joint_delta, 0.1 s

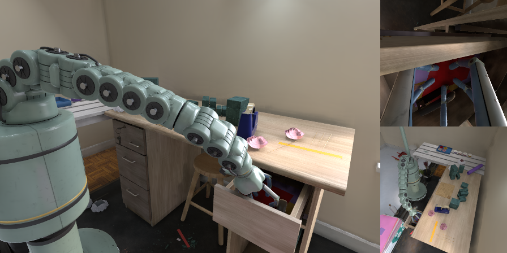R joints 68 34 -2 3 33 15 -28, 475 -610 22, 54 -17 -83, 44 -78 45, 51, tips 0 -30 189, 31 -10 190, 19 26 190, -19 26 190, -29 -9 189. Torso joints 25. Camera -151 -786 523, 74 58 -34, 62 -78 0

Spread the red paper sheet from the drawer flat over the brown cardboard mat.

R506504496499506497492499t500499502i498501500m499499500r501499500l500500500
